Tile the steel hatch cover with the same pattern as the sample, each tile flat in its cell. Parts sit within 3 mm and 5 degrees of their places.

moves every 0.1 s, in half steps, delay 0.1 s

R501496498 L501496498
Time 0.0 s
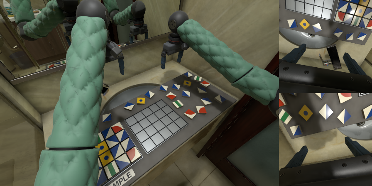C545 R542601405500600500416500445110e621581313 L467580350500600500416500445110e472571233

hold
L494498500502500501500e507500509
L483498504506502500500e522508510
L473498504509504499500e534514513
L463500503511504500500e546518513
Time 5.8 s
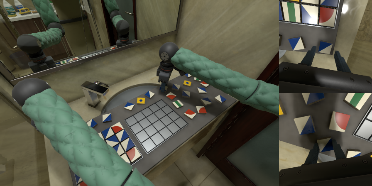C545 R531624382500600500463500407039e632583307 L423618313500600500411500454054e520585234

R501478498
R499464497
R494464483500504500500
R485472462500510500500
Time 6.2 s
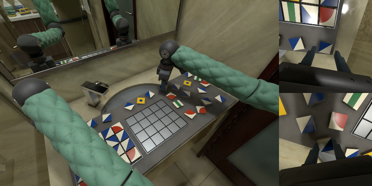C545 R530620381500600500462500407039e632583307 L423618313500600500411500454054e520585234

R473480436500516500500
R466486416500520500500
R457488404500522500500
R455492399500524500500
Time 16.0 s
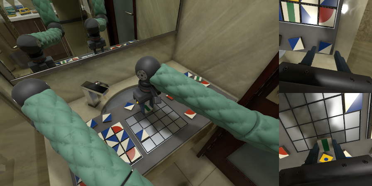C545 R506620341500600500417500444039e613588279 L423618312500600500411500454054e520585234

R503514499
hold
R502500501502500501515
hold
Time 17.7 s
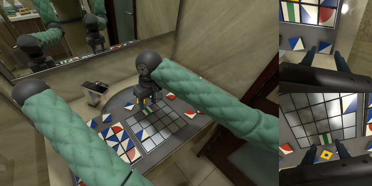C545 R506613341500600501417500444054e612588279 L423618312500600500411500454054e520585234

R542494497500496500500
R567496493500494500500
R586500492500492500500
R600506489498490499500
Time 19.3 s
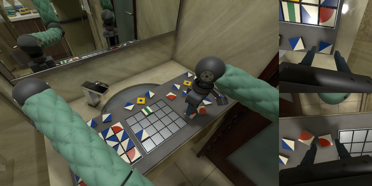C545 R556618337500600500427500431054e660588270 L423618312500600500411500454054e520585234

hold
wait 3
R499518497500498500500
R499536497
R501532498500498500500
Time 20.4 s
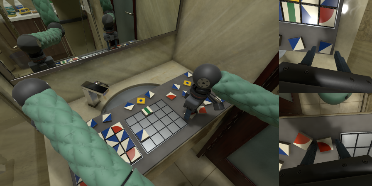C545 R555624337500600500428500430054e661588270 L424618312500600500411500454054e520585234

hold
hold
R501494498
R501478498
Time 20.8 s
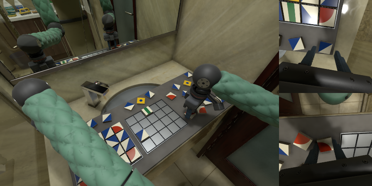C545 R555624337500600500428500430039e661588270 L423618312500600500411500454054e520585234

R497464497
R482464487500502500500
R463470473500504500500
R438478455500506500500
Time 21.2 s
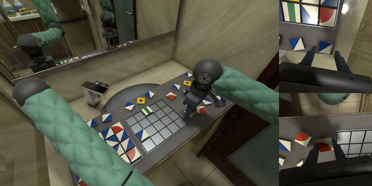C545 R553618335500600500427500431039e659588270 L424618312500600500411500454054e520585234

R416484440500508500500
R404490431501510498500
R398494426500510500500
R396498426501510503500
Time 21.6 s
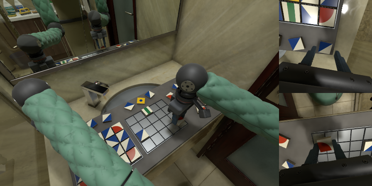C545 R534616322501600500423501436039e644590265 L423618312500600500411500454054e520585234

R401500430502510501500
R407500435500510500500
R420502441499508502500
R442504456499506502500e449496487
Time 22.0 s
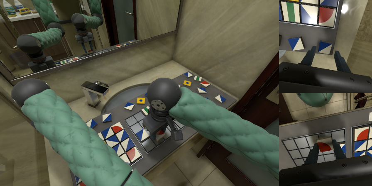C545 R510616305500600500418501442039e623590254 L423618312500600500411500454054e520585234

R465504474
R485500488499502502500
hold
hold
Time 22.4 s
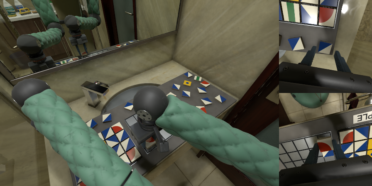C545 R505617302500600500417500444039e619590253 L423618312500600500411500454054e520585234

hold
R503498499
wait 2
R504498501
hold
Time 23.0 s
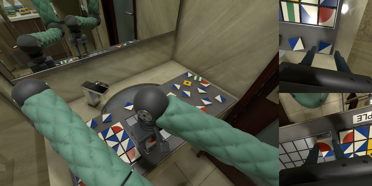C545 R505617302500600500417500444039e619590253 L423618312500600500411500454054e520585234

hold
hold
R504516500
R504532500
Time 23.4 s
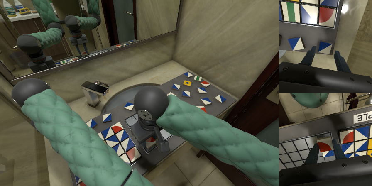C545 R506619302500600500417500444039e620590253 L423618312500600500411500454054e520585234

R504528500
R504514500
hold
R503498499500500500515
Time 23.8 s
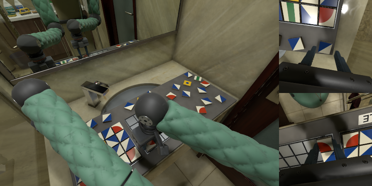C545 R506623302500600500417500444039e621590253 L423618312500600500411500454054e520585234

hold
hold
hold
R502494501
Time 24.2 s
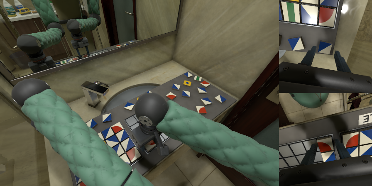C545 R506623302500600500417500444054e621590253 L423618312500600500411500454054e520585234

R502480501
R504464501500502500500
R513466516500506500500
R528474534500512500500
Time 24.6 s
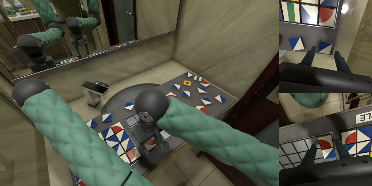C545 R507618303500600500416500446054e620590253 L423618312500600500411500454054e520585234

R544484560500520500500
R558490578500526500500
R566492590500530500500
R569496595501532498500
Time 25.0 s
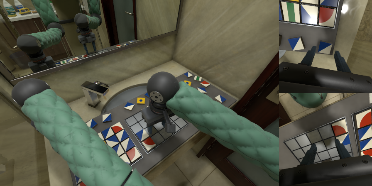C545 R516616317500600500409500459054e622590254 L423618312500600500411500454054e520585234

R567496594501532498500
R568496597502532501500
R569498595502532501500e505500532
R569498595500534500500e501500537
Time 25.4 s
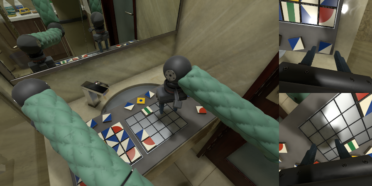C545 R532616341500600500401500486054e624590259 L423618312500600500411500454054e520585234

R569498595500532500500
R570498597503532499500
R570500597503532499500
R569500595500532500500
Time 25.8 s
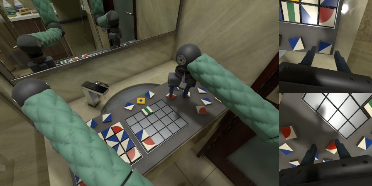C545 R545616359500600500400500507054e624590264 L423618312500600500411500454054e520585234

R569500595500532500500
R569502595501532498500
R560502585503530499500
R553504574502526501500
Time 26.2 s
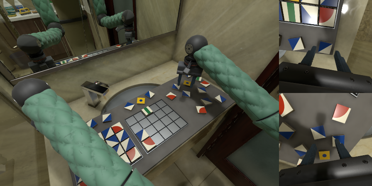C545 R561617383500600500406500534054e622589276 L423618312500600500411500454054e520585234

R539502554500518500500
R528502534501512498500
R512498513503506499500
hold
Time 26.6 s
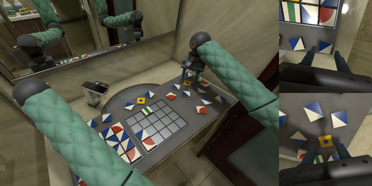C545 R567618392500600500410500544054e621589280 L424618312500600500411500454054e520585234

hold
hold
R500498500
hold
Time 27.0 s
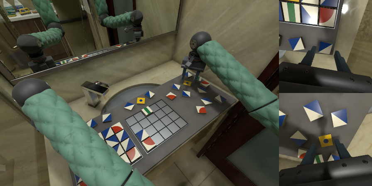C545 R567618391500600500410500544054e621589280 L424618312500600500411500454054e520585234

hold
R500496500
hold
R501498498
hold
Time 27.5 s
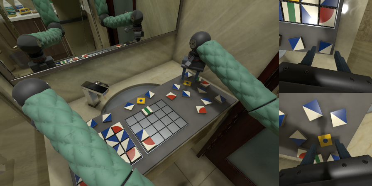C545 R567618392500600500410500544054e621589281 L423618312500600500411500454054e520585234

hold
R501516498
R500534496e505500504
R500530496
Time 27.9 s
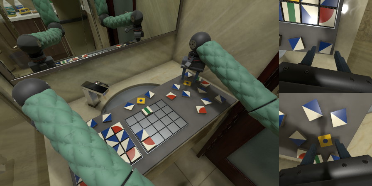C545 R567619392500600500410500544054e621589280 L423618312500600500411500454054e520585234

R501516498
hold
R501498498500498500481
hold
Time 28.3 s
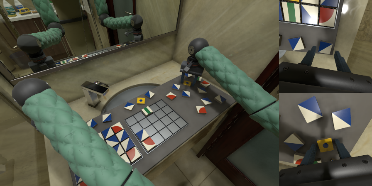C545 R566624391500600500410500544054e623589279 L424618312500600500411500454054e520585234

hold
hold
R503494499
R503480499
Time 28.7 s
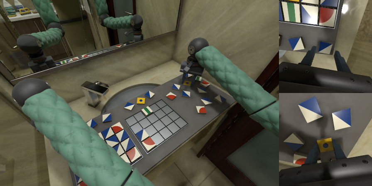C545 R566624391501600500410500543039e623589280 L423618312500600500411500454054e520585234

R500464496
R487464482500494500500
R473470464500484500500
R457480439500474500500
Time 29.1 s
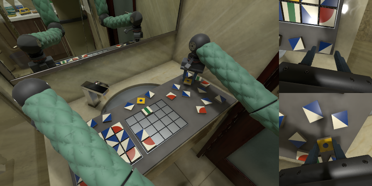C545 R565619390500600500409500541039e622589280 L424618312500600500411500454054e520585234

R445486419500466500500
R437492407500460500500
R433492406499458502500
R431496405497458501500
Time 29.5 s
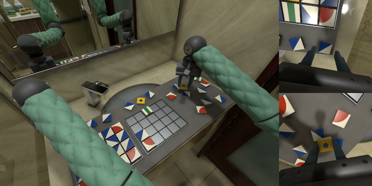C545 R554616374501600501402501517039e624590272 L423618312500600500411500454054e520585234

R431498405497460501500e505502487
R432498403500458500500e507500488
R433498406500458500500e500500489
R432498403499458502500e495500492
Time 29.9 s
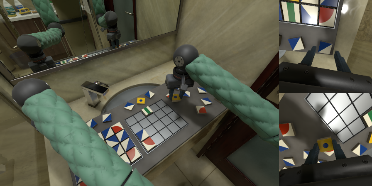C545 R539615353501600501401501486039e627590267 L423618312500600500411500454054e520585234

R432502403497458501500
R438504410497460501500
R448504424499468502500
R460504442500476500500
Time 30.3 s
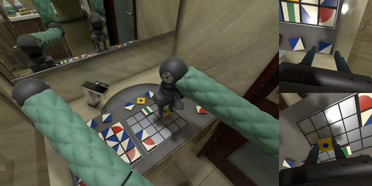C545 R524616332500600500410501456039e627591264 L423618312500600500411500454054e520585234

R476502463500484500500
R489500483499492502500
hold
hold
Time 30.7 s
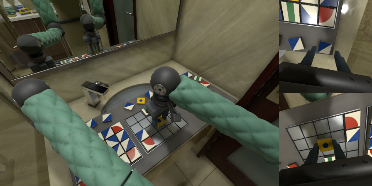C545 R518617323500600500417500444039e626590264 L423618312500600500411500454054e520585234

hold
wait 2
R504496500
hold
hold
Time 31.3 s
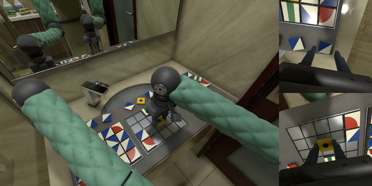C545 R518617323500600500417500444039e626590263 L423618312500600500411500454054e520585234

hold
R504516500 L504516500
R505532498500498500500 L506532500500498500500
R503528497 L506528500
R503514499 L502512501
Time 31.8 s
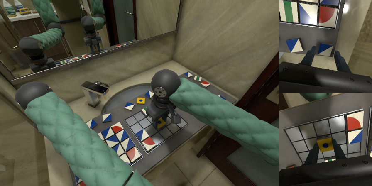C545 R518621323500600500417500444039e627591263 L424622312500600500412500453054e521585234

R502506501 L502504501
R502500501500500500515 L503498499502500501481
hold
hold
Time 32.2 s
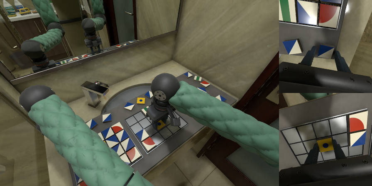C545 R518623323500600500417500444039e627591263 L424624313500600500412500453054e521585233

hold
hold
hold
R503494499 L502494501
R503478499 L502478501
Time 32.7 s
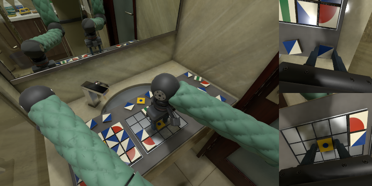C545 R518623323500600500417500444054e627591263 L424624312500600500412500453039e521585233

R504462500 L504462500500502500500
R514456508 L523462500500510500500
R528458515 L549470502500522500500
R549464528 L578480502500536500500
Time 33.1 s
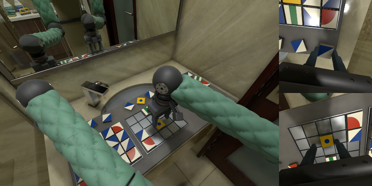C545 R520616324500600500418500443054e627591264 L427618313500600500409500458039e521585233

R565474538 L600486502500548500500e535512460
R573484545 L614490503500556500500e538512452
R576492548 L620494505500558500500
R573498545 L622496506498560499500
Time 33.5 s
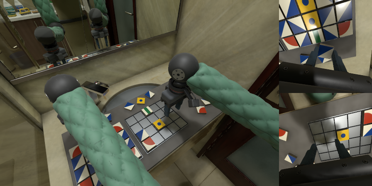C545 R534611333500600500417500444054e635591267 L449615314500600500400500495039e530588223

R562504539 L620496505498560499500
R547506529 L621498503501560498500
R528504517 L621500503501560498500e513504454
R513502505 L618502505501558498500e511502461
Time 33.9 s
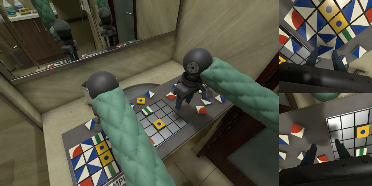C545 R546612341500600500417500444054e644590270 L476615315499600500408499539039e535590210

L620502505501560498500e504502463
L608504503501554498500
R498496499 L597504503500548500500
L568504500500534500500
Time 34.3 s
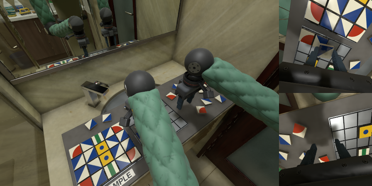C545 R547613342500600500417500444054e646590270 L501616317500600500433500574039e536591200

L543504499501522498500
L520500499501510498500
L504498500
hold
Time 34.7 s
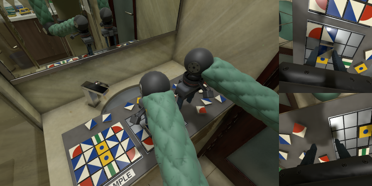C545 R547613342500600500417500444054e646590271 L509617317500600500444500583039e535591197

L501498498500500500500
hold
hold
R500498496
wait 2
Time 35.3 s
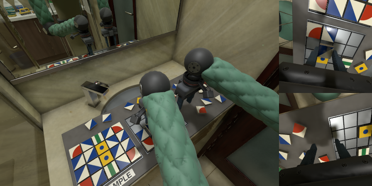C545 R547613342500600500417500444054e646590270 L509617317500600500444500583039e535591197

hold
L497514497
L495530496
R499498497 L497528497
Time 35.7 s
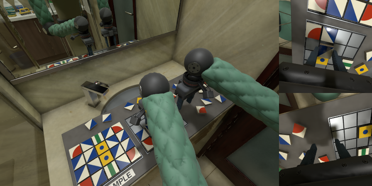C545 R547613341500600500417500444054e646590270 L509620317500600500444500583039e535591196

L499516497
L501504498
L501500498500500500515e506500507
hold
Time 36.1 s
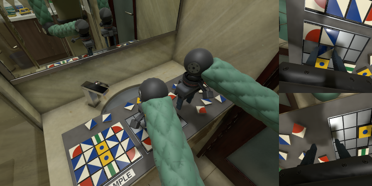C545 R546613341500600500417500444054e645590270 L509623317500600500444500583040e535591196

hold
hold
R502496501500502500493 L501494498
R511496515502510501500 L501478498
R525496535504520501500 L500464500
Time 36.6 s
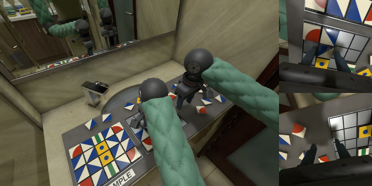C545 R547613342500600500417500445052e645590270 L509622317500600500444500583054e535591196

R543496561504532501500 L502464518500498500500
R554496583506542502500 L502472539500494500500
R562500595506548502500 L502482567500490500500
R565504598508550501500 L503490587500486500500
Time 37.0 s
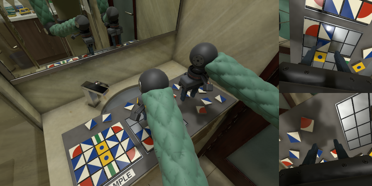C545 R556612357499600503405500468047e644590271 L509616323500600500442500581054e535590206

R568506601508552501500 L506494603500484500500e514486608
R566506600508552501500 L506496607502484501500e492482606
R565506598507552498500 L505498605502484501500e460480598
R565506598508552497500 L501500603500482500500e439478597
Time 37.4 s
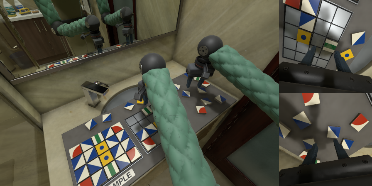C545 R569614377500600507400499502047e641590273 L510615343500600500434500575054e536588223

R559508591508548497500 L502504595500484500500e450474590
R552508578507540498500 L502506584502486501500e453474578
R537506555507528498500 L503504559503490499500e465478557
R526504533505520498500 L502502535503494499500
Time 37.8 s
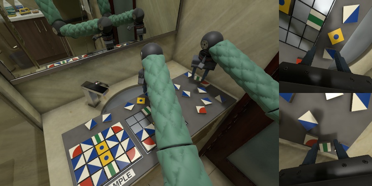C545 R583617399505599511408500539047e634589281 L510617367500600499424500565054e523582244

R512498513 L501498513
L499496502
hold
hold
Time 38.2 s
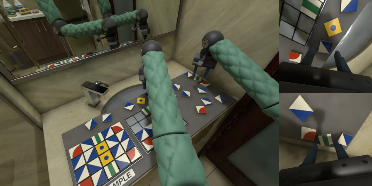C545 R585618402506599512411500545047e634589282 L510617370500600500423500564054e523581245

R498498499
hold
R498496499 L499498497
R498496499
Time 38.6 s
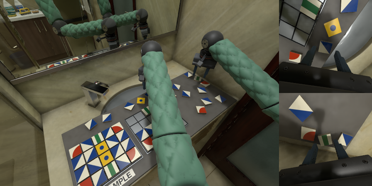C545 R585618402506599512411500545047e634589282 L510617370500600500423500564054e523581245

hold
hold
L500516496500498500500
L500536496
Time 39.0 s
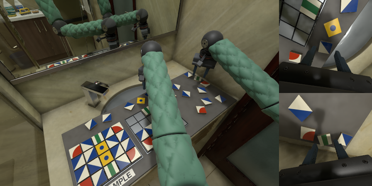C545 R585618402506599513411500545047e633589283 L510618370500600500423500564054e523581245

L500532496
L499514497
L499504497
hold
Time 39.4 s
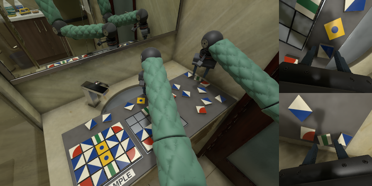C545 R585618402506599513411500545047e633589283 L510624370500600500423500564054e524582244

hold
L501496498500500500481
hold
hold
hold
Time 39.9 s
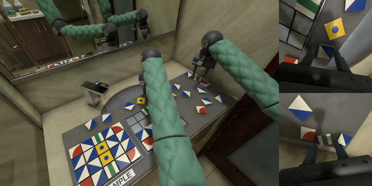C545 R585618402506599513411500545047e634589283 L510624370500600500423500564044e524582244

hold
hold
L499488497
L499470497
